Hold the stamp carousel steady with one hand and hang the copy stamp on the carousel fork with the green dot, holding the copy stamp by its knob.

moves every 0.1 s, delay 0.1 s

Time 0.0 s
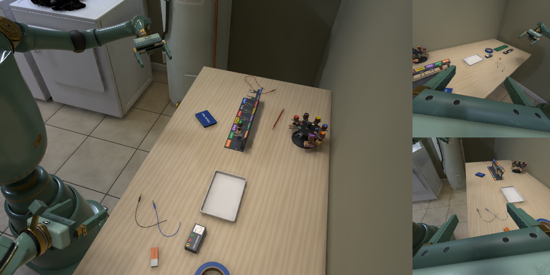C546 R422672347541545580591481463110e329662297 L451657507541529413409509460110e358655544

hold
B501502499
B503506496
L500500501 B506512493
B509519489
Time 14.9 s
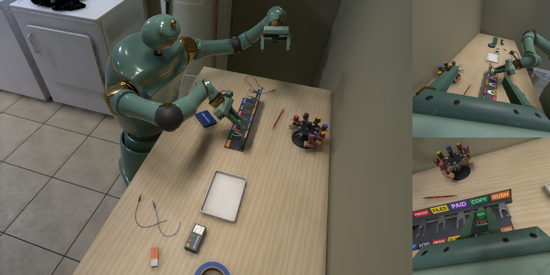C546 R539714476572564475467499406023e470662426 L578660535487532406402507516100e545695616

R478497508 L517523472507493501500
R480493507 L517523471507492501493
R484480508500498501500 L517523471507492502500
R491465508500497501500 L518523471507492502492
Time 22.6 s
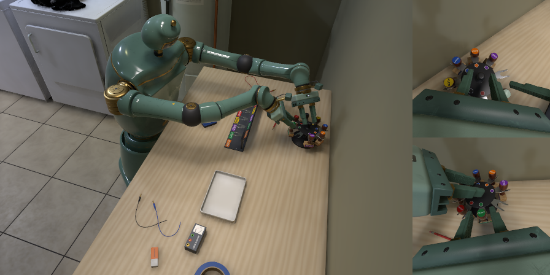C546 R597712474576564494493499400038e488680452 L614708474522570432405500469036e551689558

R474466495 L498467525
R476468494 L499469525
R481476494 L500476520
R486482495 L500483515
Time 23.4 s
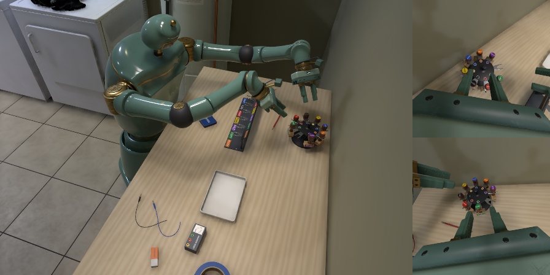C546 R583694471576564494493500400038e480668437 L614691488522570432405499469036e554683569

hold
hold
hold
hold
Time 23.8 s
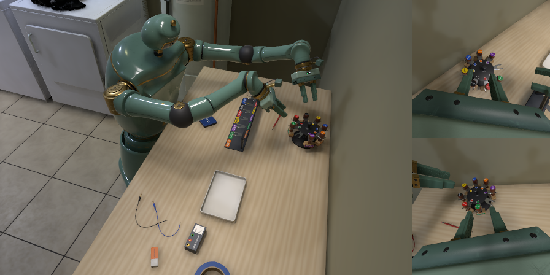C546 R583694471576565494493500400038e480668437 L614691488522571432405499469036e554683569

hold
hold
hold
hold
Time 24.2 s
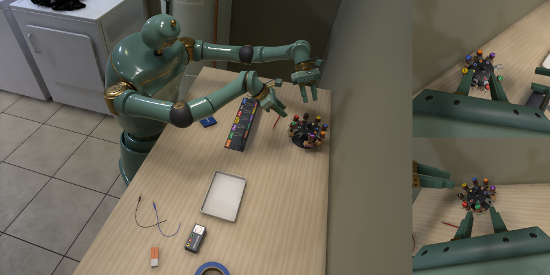C546 R584694471576565494493500400038e480668437 L614691488522571432405499469036e554683569

done
